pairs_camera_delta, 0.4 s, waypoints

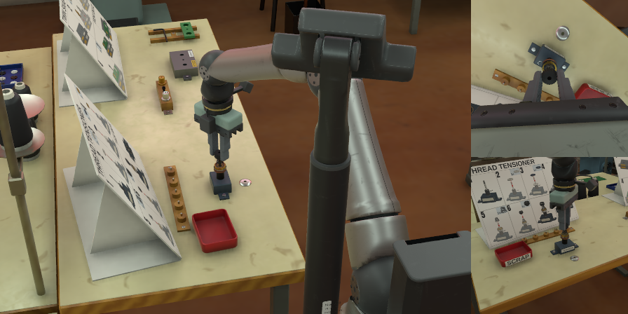R -38 -11 1829, 1 82 58, 73 38 -56, 23. Camera 1143, -2 -82 -57

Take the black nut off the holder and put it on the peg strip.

position x=+0 y=-2 z=-1 rotation rx=-0.8 ry=-40.5 rz=-28.6 grip=-23
